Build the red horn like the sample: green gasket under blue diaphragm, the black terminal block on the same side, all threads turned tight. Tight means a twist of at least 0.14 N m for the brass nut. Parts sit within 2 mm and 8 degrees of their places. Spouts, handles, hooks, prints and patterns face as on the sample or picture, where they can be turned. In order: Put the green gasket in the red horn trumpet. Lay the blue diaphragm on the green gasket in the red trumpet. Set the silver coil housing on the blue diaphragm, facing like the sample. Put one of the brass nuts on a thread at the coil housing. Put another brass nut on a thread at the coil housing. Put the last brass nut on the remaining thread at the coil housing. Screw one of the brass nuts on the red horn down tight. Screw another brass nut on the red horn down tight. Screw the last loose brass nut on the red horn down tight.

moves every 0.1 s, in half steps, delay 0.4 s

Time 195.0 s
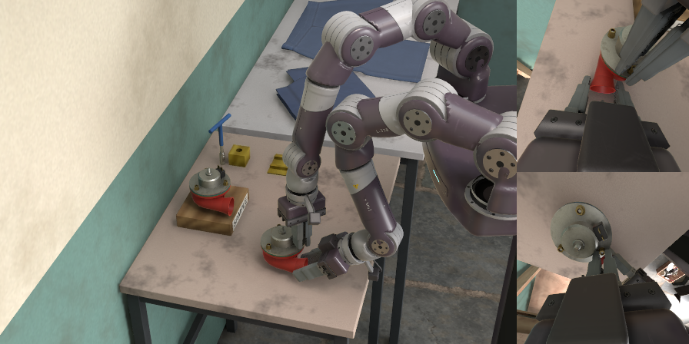C537 R520810590501600500588499547009e544687601 L518821582426561528535500594046e545720577

R502498512500374500500
R501498509500392500487
R502500501500476500500
R504500495502566501500
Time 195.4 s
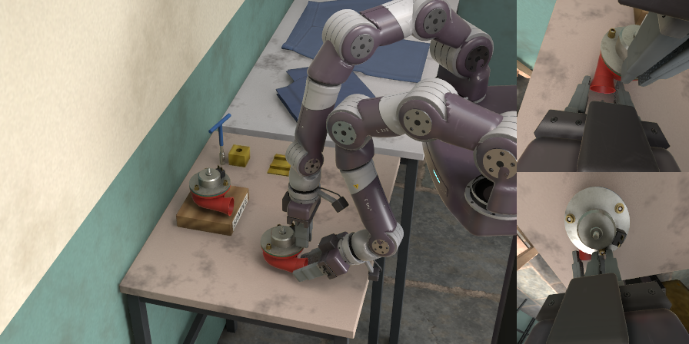C537 R522810592500600500524500597013e544687602 L518821582426561527535500594046e545720577

R504500491500614500500
R502500490500622500500
R500498489500624500500
R497498490498624499500
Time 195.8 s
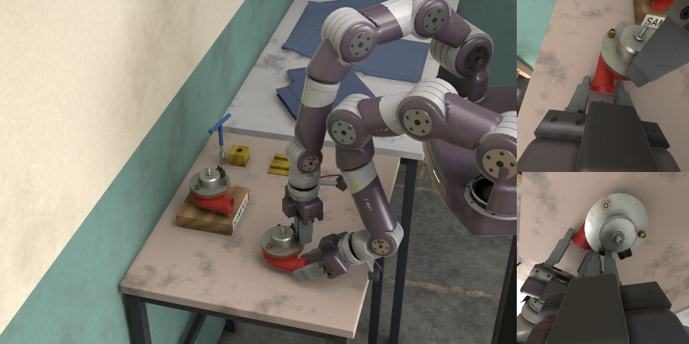C537 R521810593500600499463501593009e544687604 L518821582426561527535500594046e545720577

R495498491498624499500
R494498493498608499510
R501498498500524500504
R506498502500434500500
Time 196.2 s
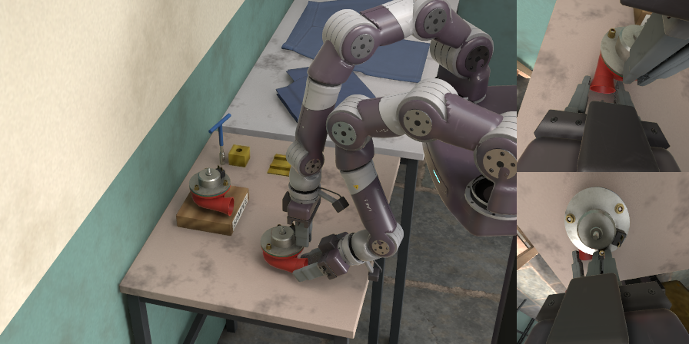C537 R521810591500600500544500590009e544687602 L518821582426561528535500594046e545720577

R509500506500386500500
R510500508500378500500
R507498509500376500500
R503496510500376500500
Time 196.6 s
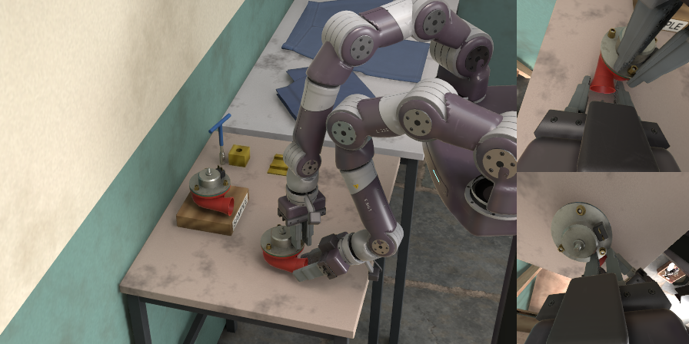C537 R520810590500600500588500547013e544687602 L518821582426561527535500594046e545720577

R500498511500376500500
R501500509500394500487
R502500501500474500500
R504498495500564500500
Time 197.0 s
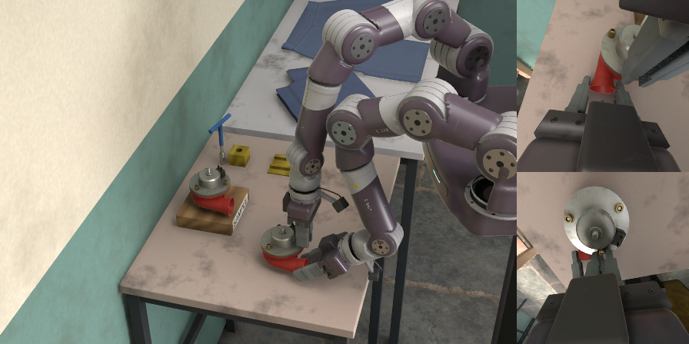C537 R522810592500600500524500597013e544687602 L518821582426561527535500594046e545720577

R504498491500612500500
R503498488500624500500
R498498488500624500500
R497498490498624499500
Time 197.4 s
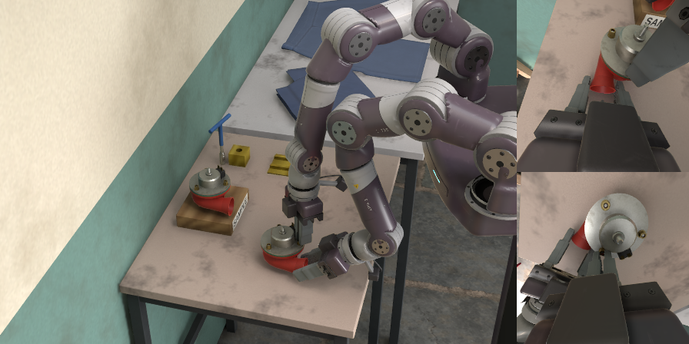C537 R521810593500600500463500593008e544687603 L518821582426561527535500594046e545720577

R495498491498624499500
R495498491500608500510
R500498496500526500505
R507498503499436502500
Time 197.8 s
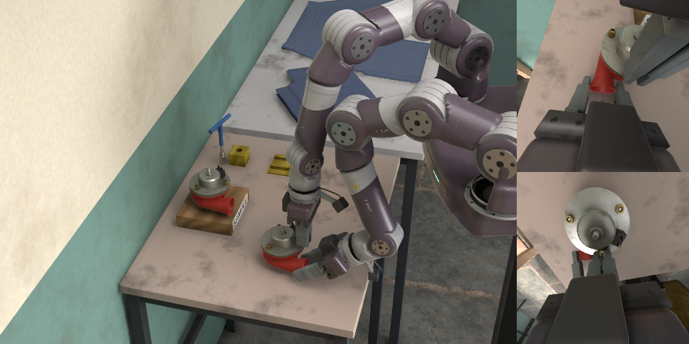C537 R521810591500600500544500590008e544687602 L518821582426561528535500594046e545720577

R510498508499386502500
R510498508500376500500
R505498509500374500500
R503500510500376500500
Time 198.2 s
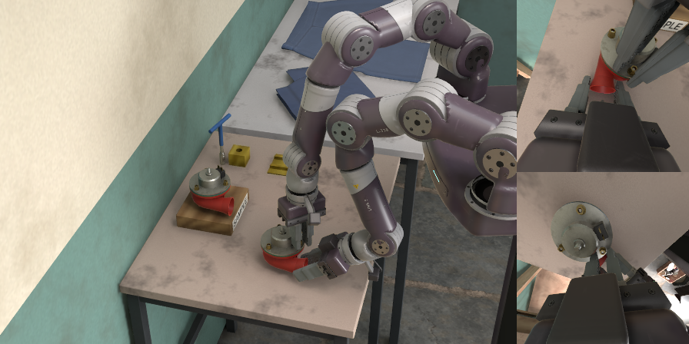C537 R520810590500600500588500547013e544687601 L518821582426561528535500594046e545720577

R502500512500376500500
R500498511500384500500
R500498506502424501500
R502498501502470501500
